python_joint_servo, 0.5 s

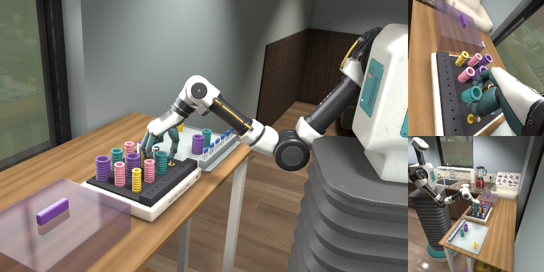R joints 26 -3 98 14 -90 -24, 547 -165 101, 0 0 -100, 88 47 0, 43, tips 15 17 124, 24 76 125, 6 76 125, -10 42 60, -22 41 54. Torso joints 459. Base. Camera 352 794 601, 7 -91 -40, -99 -11 7
arm.servo_j([0.459, -0.047, 1.705, 0.241, -1.576, -0.410])
arm.gripper.move(0.043)
arm.move_thumb(0.015, 0.017, 0.124)
arm.move_index(0.024, 0.076, 0.125)
arm.move_middle(0.006, 0.076, 0.125)
arm.move_ring(-0.010, 0.042, 0.060)
arm.move_little(-0.022, 0.041, 0.054)
torso.move(0.459)
base.move(0.000, 0.000, 0.000)

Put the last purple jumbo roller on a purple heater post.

arm.servo_j([0.495, -0.035, 1.755, 0.254, -1.658, -0.386])
arm.move_thumb(0.015, 0.017, 0.125)
arm.move_index(0.024, 0.075, 0.125)
arm.move_middle(0.006, 0.076, 0.126)
arm.move_ring(-0.010, 0.041, 0.065)
arm.move_little(-0.021, 0.039, 0.060)
